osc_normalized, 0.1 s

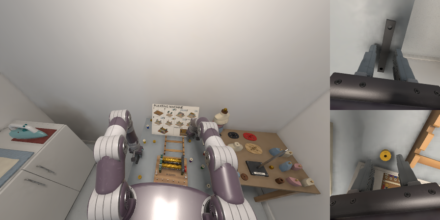R 581 -165 56, 1 0 -100, -50 87 0, 46. L 395 264 28, 0 0 -100, 6 100 0, 36. Base. Camera 26 9 920, 72 7 -69, 10 -100 0

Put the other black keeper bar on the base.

[0.000, 0.000, 0.000, 0.000, 0.000, 0.000, 0.02, 0.001, -0.002, -0.021, 0.000, 0.000, 0.000, 0.24, 0.000, 0.000, 0.000]
